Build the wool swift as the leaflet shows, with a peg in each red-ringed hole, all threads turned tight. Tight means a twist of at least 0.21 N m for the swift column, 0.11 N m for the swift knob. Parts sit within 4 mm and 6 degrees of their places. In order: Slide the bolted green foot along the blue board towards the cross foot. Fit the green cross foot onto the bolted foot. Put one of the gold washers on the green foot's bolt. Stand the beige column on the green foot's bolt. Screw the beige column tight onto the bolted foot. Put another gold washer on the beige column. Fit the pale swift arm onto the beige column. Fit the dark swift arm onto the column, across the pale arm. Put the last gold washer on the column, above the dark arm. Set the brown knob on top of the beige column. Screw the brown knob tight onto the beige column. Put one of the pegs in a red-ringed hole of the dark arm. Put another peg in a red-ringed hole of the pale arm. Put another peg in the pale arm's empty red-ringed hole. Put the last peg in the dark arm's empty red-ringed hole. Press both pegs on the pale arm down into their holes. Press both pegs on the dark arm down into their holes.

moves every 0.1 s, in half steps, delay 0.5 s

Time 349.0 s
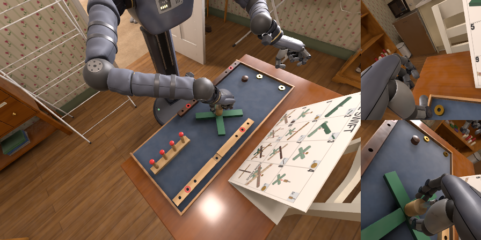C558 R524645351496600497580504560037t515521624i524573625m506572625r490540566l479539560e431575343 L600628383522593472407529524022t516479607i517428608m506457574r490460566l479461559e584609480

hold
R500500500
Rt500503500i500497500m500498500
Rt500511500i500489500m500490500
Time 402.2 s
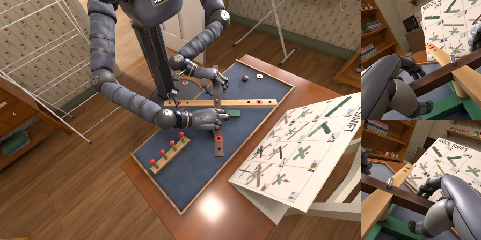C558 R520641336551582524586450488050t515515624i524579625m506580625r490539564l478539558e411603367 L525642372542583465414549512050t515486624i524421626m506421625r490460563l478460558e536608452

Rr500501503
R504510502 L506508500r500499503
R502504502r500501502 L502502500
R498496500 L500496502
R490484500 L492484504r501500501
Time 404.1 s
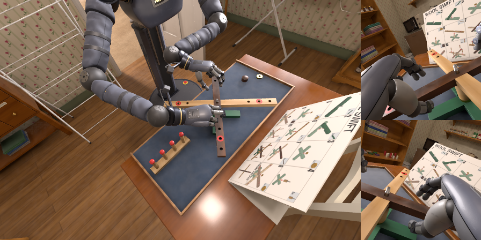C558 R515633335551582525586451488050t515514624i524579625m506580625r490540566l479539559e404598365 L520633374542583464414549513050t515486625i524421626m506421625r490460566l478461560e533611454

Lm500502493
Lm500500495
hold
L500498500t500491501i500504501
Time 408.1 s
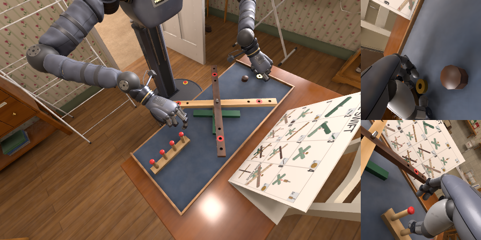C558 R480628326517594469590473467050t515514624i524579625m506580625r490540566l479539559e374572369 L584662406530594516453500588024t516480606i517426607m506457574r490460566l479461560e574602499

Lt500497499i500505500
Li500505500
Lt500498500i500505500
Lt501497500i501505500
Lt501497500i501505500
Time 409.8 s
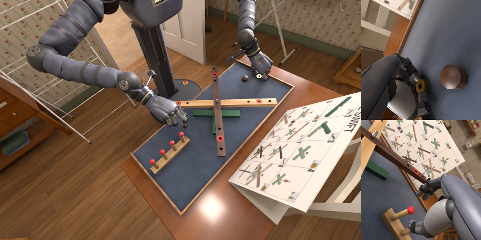C558 R480628326517594469590473467050t515514624i524579625m506580625r490540566l479539559e374572369 L584662406530594516453500588012t517472606i518435608m506456569r490460561l479460555e574602499

L482428486480526506500t500500499m500499500r499499501
L468420475474536508500m500500502l500500501
L453424465472544508500r500500502l500500502e518468526
L443434455474548506500m500500502
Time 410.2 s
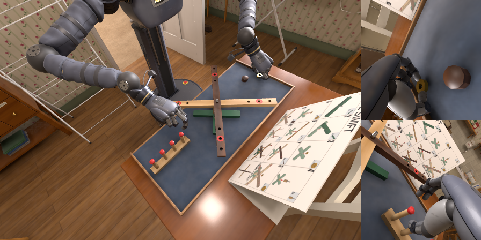C558 R480628326517594469590473467050t515514624i524579625m506580625r490540566l479539559e374572369 L584659406530594516453500588012t517472607i518435608m506456566r490459558l479460553e575601499

R500500500 L435448447478550504500t500498499
L429458441480550502500
L427464437486548498500t500497499i501505498m500500499r500499499l501500499
L425472435492546496500t499497499m500500498r500499498
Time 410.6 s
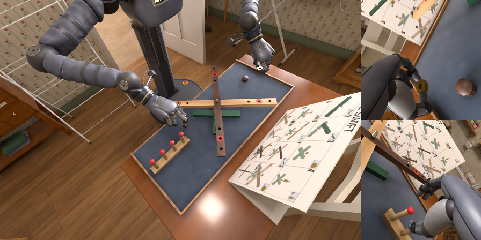C558 R480628326517594469590473467050t515514624i524579625m506580625r490540566l479539559e374572369 L579643402526596494473513595013t518473606i518436608m506456566r490458559l478459553e578596506

L423478433496546492500m500500497l500500498e503462424
L421482433502546490500r499499498e496456412
L421484431506546488500l500499499e486454402
L421490431508546486500
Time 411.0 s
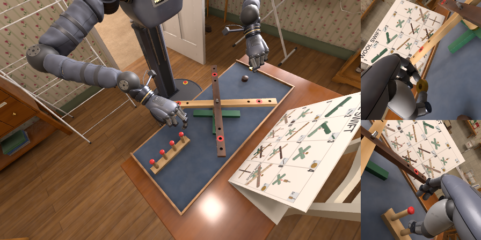C558 R480628326517594469590473467050t515514624i524579625m506580625r490540566l479539559e374572369 L564632389517594471509528596012t518472606i517435608m506456567r490459560l478459554e580592504

L421494431512548484500
L421500431514548480500
L427504437512546480500
L439508449510544480500
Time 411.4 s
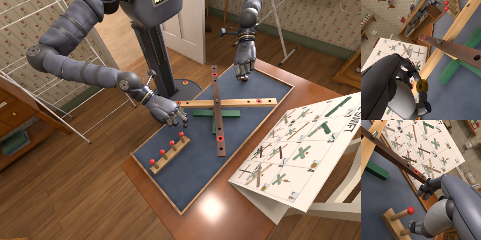C558 R480628326517594469590473467050t515514624i524579625m506580625r490540566l479539559e374572369 L547628374512593465543527586012t517472607i518435608m506456564r490457557l478459552e581584488

L459510469506536484500
L478510484504526488500
L492506494502514494500
hold
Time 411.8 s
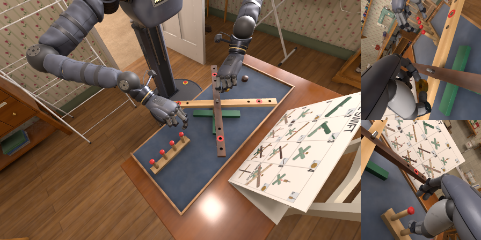C558 R480628326517594469590473467050t515514624i524579625m506580625r490540566l479539559e374572369 L530627359513594469573512567012t517472607i518435608m506456564r490457557l478458552e572576465

hold
hold
L500506502498500498500
L500514502498500496500
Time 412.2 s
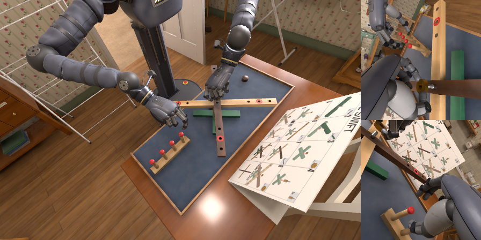C558 R480628326517594469590473467050t515514624i524579625m506580625r490540566l479539559e374572369 L522629352516594470588500547012t517472607i518435608m506456564r490457557l478458552e560576450

L500518500
L500518500
L500520500
L500522500
L500520500
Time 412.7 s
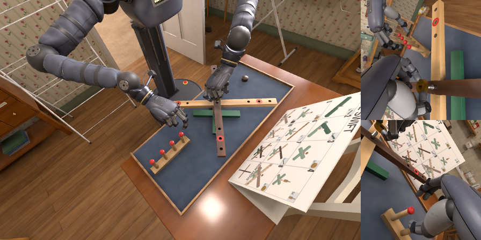C558 R480628326517594469590473467050t515514624i524579625m506580625r490540566l479539559e374572369 L522631352517594470588500547012t517472607i518435608m506456564r490457557l478458552e560577451

L500514500
L500506500
hold
hold
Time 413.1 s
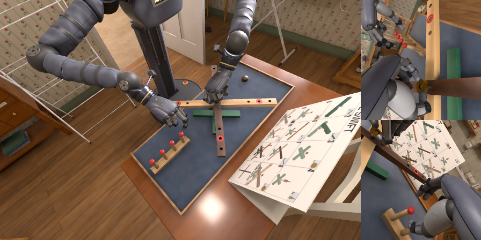C558 R480628326517594469590473467050t515514624i524579625m506580625r490540566l479539559e374572369 L522634352517594469588499547012t517472607i518435608m506456564r490457557l478458552e559578451

R500490500t500503500i500499500m500499500 Lt500499500i501503499
R500478500t500508500i500496500m500497500r500500498l500500499 L500496500t500501500i500501500
R502464502500500502500t500503500i500499500m500499500r500500499l500500501 L500488500t500502500i500498500
R506458506500498502500t500499500m500499500r500500501l500500501 L500478500t499503500i499497499
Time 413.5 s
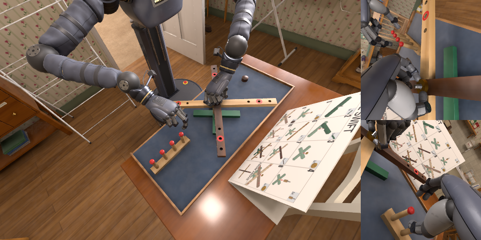C558 R480628326517594469590473467050t515514624i524579625m506580625r490540566l479539559e374572369 L522637352517594469588499547012t517472607i518435608m506456564r490457557l478458552e559580451

R526464524502494502500i500501500r500500501 L502464502500498500500t499504500i499495500m500500501e512474502
R549474543504492502500 L508452506498494504500t499505500i499494500m500501505r500502504l500502504e522470510
R567484559506490502500 L528442520494484510500m500501507r500501504l500501503
R575492567504490498500 L551440533488476516500m500500506r500502506l501502505
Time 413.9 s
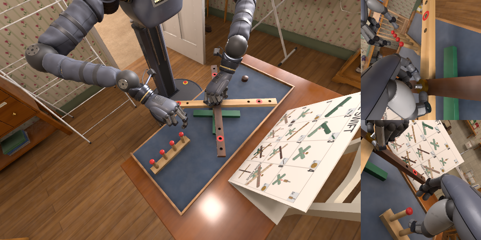C558 R480626326517594469590473467045t515517624i524578625m506578625r490540566l479539559e374571369 L522637352517594469588499547013t517473607i518435608m506456564r490457557l478458552e559580451

R577496573502490496500 L571448547488472518500m500500505r500501505l501501504
R575498573502490494500 L581460557490470518500r500501503l501501503
R575500571504490492500 L585472561492470514500m500500502r500500502l500500502e558492593
R573506569504492492500 L585478559494472512500e548490589
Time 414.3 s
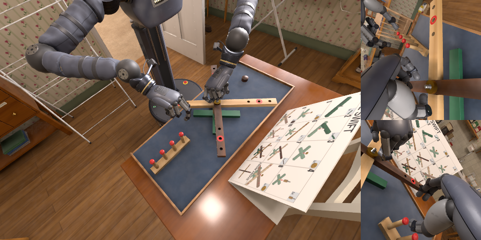C558 R485619331517594471592475470046t515517624i524577625m506578625r490540566l479539560e377572367 L523630352517594469587500549019t516477607i517430608m506456566r490458558l478459553e561576451

R573508569502492494500 L587484558496472510500e540488587
R575508569502490494500 L587488560498470508500r500500501
R575510569504490494500 L587490560500470506500
R573514569504492496500 L587492560500470504500
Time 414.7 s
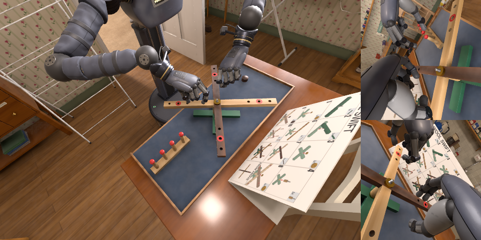C558 R502617346521595475593473477046t515517624i524577625m506578625r490540566l479539560e389580363 L537619362512593464574515565022t516479607i517428608m506457573r490460565l479461558e575573468

R573516567504492500500 L587496558500470502500
R575518569506492502500e586528510 L587498558500468502500
R575520567506492504500e590522514 L589500558500468502500
R575524567506492506500e590518518 L589502560500468502500
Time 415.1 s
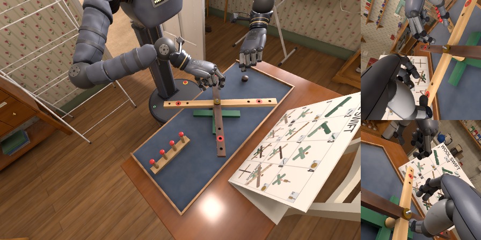C558 R521619363528594479593469483046t515517624i524577625m506578625r490540566l479539560e408593362 L558614377514592464554523581022t516479607i517428608m506457574r490460566l478461559e585571492

R573530565506492510500 L583508557498468504500
R573534563506492514500 L575510551496468504500
R571542561508492520500 L555514537494472504500
R567550557508492522500 L534516525496478504500
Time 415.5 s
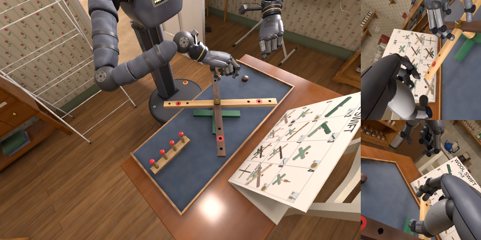C558 R535623377529594484594469487046t515517624i524577625m506578625r490540566l479539560e422598363 L575614388519593467536524590022t516479607i517428608m506457574r490460566l478461559e587570504

R555560547508492522500 L516512512498486504500
R543564535508494522500 L504502502
R526556520508496518500
R512544510506496510500
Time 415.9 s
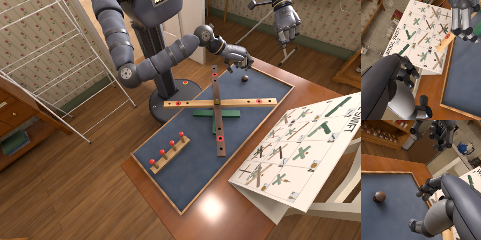C558 R551629391522597490597477491046t515517624i524577625m506578625r490540566l479539560e443602369 L593615401524593471513527596022t516479607i517428608m506457574r490460566l478461559e587570517

R502524502502498504500
hold
R500498500
hold
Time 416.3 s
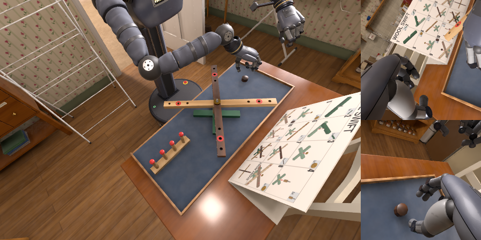C558 R563642402505600498600495496046t515517624i524577625m506578625r490540566l479539560e460602377 L598617404524593471501529596022t516479607i517428608m506457574r490460566l478461559e586572521

R500502500
R500516500
R498528500
R498532500
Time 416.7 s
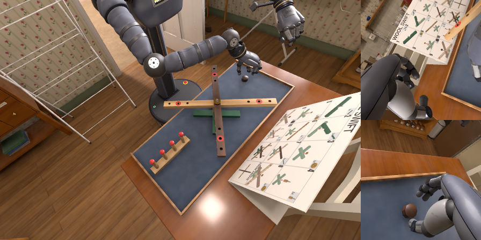C558 R564648403500600500600500498046t515517624i524577625m506578625r490540566l479539560e463603380 L598617404525593471501529596022t516479607i517428608m506457574r490460566l478461559e586572521

R498530500
R500526500
R500520500
R500512500
hold
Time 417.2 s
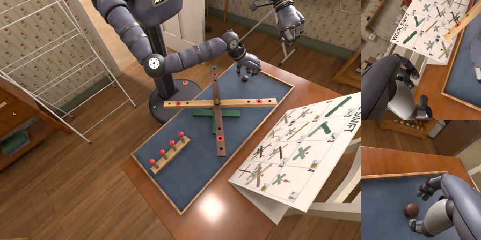C558 R564651404500600500600500497046t515517624i524577625m506578625r490540566l479539560e463604381 L598617404525593471501529596022t516479607i517428608m506457574r490460566l478461559e586572521

hold
hold
Rt500508500i500491500m500492500
Rt500512500i500488500m500488500
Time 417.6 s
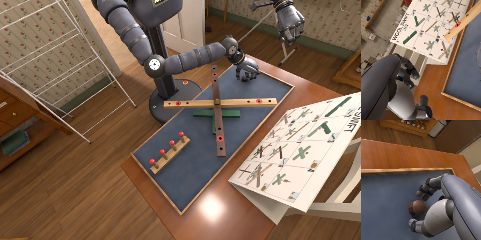C558 R564657404500600500600500497046t515517624i524577625m506578625r490540566l479539560e462606382 L598617404525593471501529596022t516479607i517428608m506457574r490460566l478461559e586572521

Rt500512500i500487500m500488500
Rt500509500i500494500m500495500
Rt500500499i500499500m500499500
Rt501507498i499497499m500497499r500500499l500500499
Rt502513496i499493498m500494497r500500497l501500497
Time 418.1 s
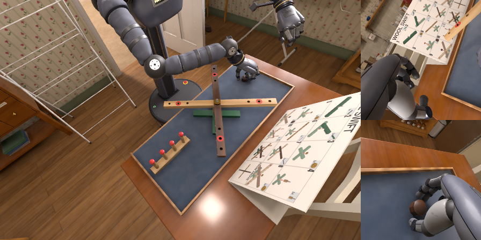C558 R564657404500600500600500497037t515521624i524572626m506573625r490540566l479539560e462606383 L598617404525593471501529596022t516479607i517428608m506457574r490460566l478461559e586572521

Rt502517495i499492497m500492496
Rr500500497l501500497
Rt501516495i499491497m500491497r500500497l501500497
Rt501516496r500500497
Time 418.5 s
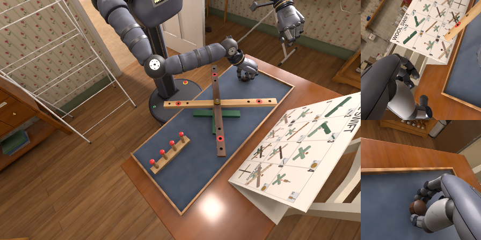C558 R564657404500600500600500497026t515526625i524566626m506567626r490540566l479539560e462606383 L598617404525593471501529596022t516479607i517428608m506457574r490460566l478461559e586572521

Ri498491498r500500497l500500498
Rt502516496r500500497l500500498
R500494500
R500484500r500501498l500501498
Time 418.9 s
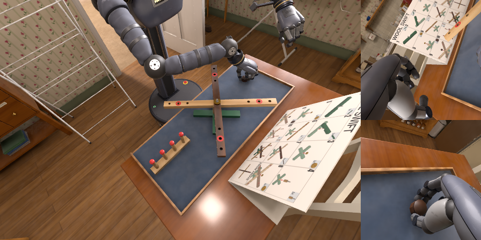C558 R564657403500600500600500497023t515528624i524565625m506566625r490540563l479539556e462606383 L598617404525593471501529596022t516479607i517428608m506457574r490460566l478461559e586572521

R498470498500498498500e498486484
R496454496498492492500e490482476
R488438488496484486500r499501499l500501499e471480464
R476422476492474478500
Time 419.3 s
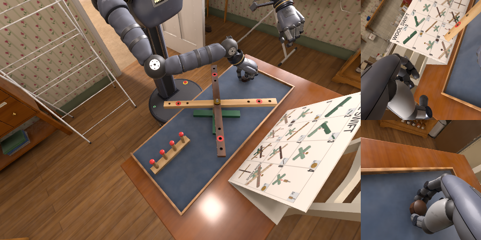C558 R564657403500600500600500497023t515527624i524565625m506566625r490540559l479539553e462606383 L598617404525593471501529596022t516479607i517428608m506457574r490460566l478461559e586572521

R463420461488466474500
R453426447484460472500r500501499l500501499
R445440437480456476500
R441452429476454482500
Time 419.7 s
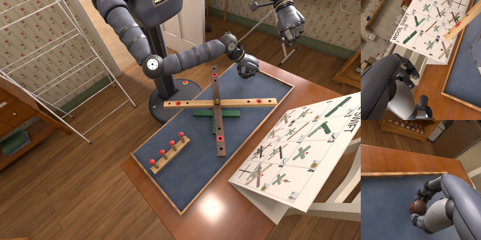C558 R564649403504600499600496502023t515527624i524565625m506566625r490541557l479540552e461604380 L598617404525593471501529596022t516479607i517428608m506457574r490460566l478461559e586572521

R439462425474454492500
R437470421476456502500
R439478419480454512500
R438484415484452522500
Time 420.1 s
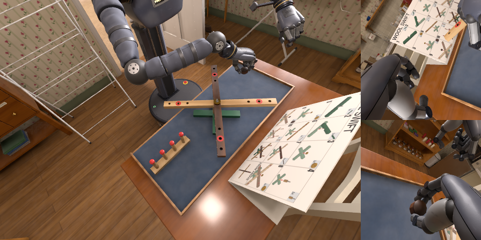C558 R554632391527596491592478534023t515527624i524565625m506566625r490542556l478542551e443595365 L598617404525593471501529596022t516479607i517428608m506457574r490460566l478461559e586572521

R443490419490452528500
R447496423499452532500
R455500433507456534500
R463504443513458534500
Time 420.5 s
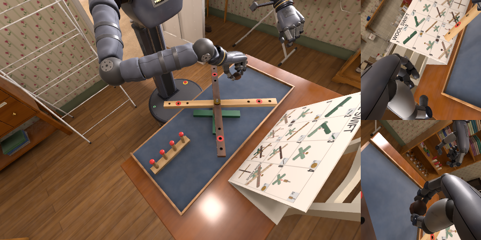C558 R542625376532593484577484562023t515527624i524565625m506566625r490542556l478542551e433586358 L598617404525593471501529596022t516479607i517428608m506457574r490460566l478461559e586572521

R475508460513464530500
R486510476512474522500
R494508490508484516500
hold
